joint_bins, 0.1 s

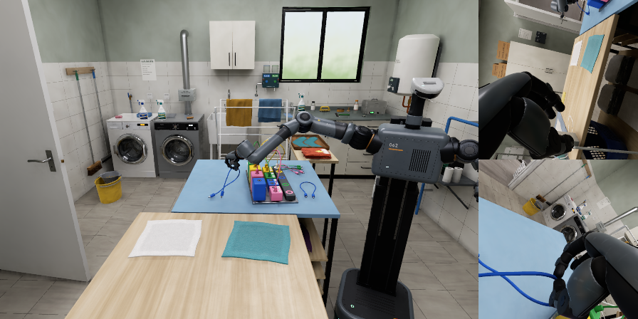R joints 74 102 -109 71 68 -84 98, 314 -824 166, -36 -10 -93, -37 -90 24, 0, tips 18 39 107, 25 54 108, 6 45 63, -14 43 56. L joints 23 59 7 107 -79 70 109, 535 202 319, 63 -20 -75, -1 96 -26, 36, tips 17 -21 124, 26 -73 124, 6 -73 124, -15 -73 121. Torso joints 705. Base. Camera 1575 -151 736, -84 -42 -34, -45 89 0

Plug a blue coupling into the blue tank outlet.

128 128 128 128 128 128 128 0 128 128 128 128 128 128 128 128 128 128 128 128 128 128 128 128 128 128 128 95 128 128 128 128 128 128 128 128 128 128 128 128 128 128 128 128
